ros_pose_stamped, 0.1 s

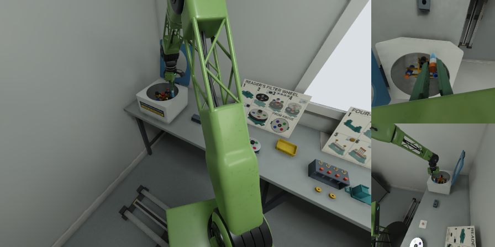R 865 90 250, 0 0 -100, -91 41 0, 17. Base. Head -12 46. Camera 19 178 794, 68 -14 -72, -21 -98 0
pose: {position: {x: 0.8646, y: 0.0903, z: 0.2495}, orientation: {x: 0.545, y: -0.838, z: 0.001, w: 0.001}}
gripper: {position: 0.0168}
base: {forward: 0.0000, left: 0.0000, turn_left: 0.000}
head: {pan: -0.209, tilt: 0.804}

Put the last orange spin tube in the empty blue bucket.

pose: {position: {x: 0.8951, y: 0.1379, z: 0.2455}, orientation: {x: 0.545, y: -0.838, z: 0.001, w: -0.002}}
gripper: {position: 0.0089}
base: {forward: 0.0000, left: 0.0002, turn_left: 0.000}
head: {pan: -0.206, tilt: 0.802}
